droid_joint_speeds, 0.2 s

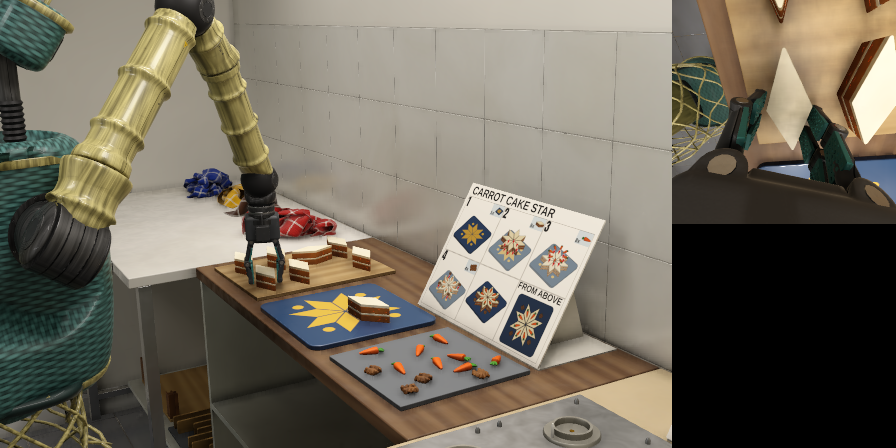R joints 145 -14 27 114 -10 -30 -26, 598 85 45, 0 0 -100, 90 -43 0, 55. Torso joints 591. Base. Camera -272 -1744 677, 49 84 -25, 86 -51 -4

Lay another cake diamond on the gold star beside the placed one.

[-0.06, 0.00, 0.02, -0.02, -0.11, 0.02, 0.11, 0.51, -0.002, 0.000, 0.000, 0.00]
